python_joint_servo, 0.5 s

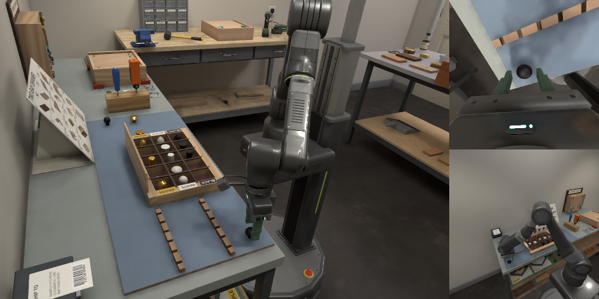R joints -55 44 85 0 50 71, 409 383 47, 0 0 -100, -27 -96 0, 52. Torso joints 476. Base. Camera 781 896 660, -40 -75 -52, -90 44 6
arm.servo_j([-0.957, 0.775, 1.484, 0.002, 0.878, 1.230])
arm.gripper.move(0.052)
torso.move(0.476)
base.move(0.000, 0.000, 0.000)

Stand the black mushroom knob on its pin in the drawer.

arm.servo_j([-0.956, 0.794, 1.491, 0.002, 0.852, 1.230])
arm.gripper.move(0.012)
